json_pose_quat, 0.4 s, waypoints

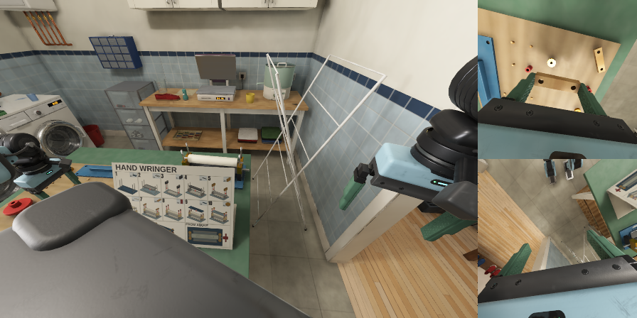R 346 -116 1194, 0 0 -100, 0 100 0, 110. L 145 764 975, 0 -1 -100, -93 -36 0, 81. Base. Head 27 40. Camera 104 39 1441, 68 35 -64, 45 -89 0
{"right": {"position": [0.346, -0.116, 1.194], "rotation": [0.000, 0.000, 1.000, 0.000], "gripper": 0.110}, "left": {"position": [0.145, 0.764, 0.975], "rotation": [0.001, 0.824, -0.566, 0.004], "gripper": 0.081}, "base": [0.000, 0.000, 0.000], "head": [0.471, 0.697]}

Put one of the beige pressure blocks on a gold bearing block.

{"right": {"position": [0.346, -0.116, 1.193], "rotation": [0.000, 0.001, 1.000, 0.000]}, "left": {"position": [0.275, 0.711, 1.025], "rotation": [0.001, 0.814, -0.581, 0.003], "gripper": 0.069}}
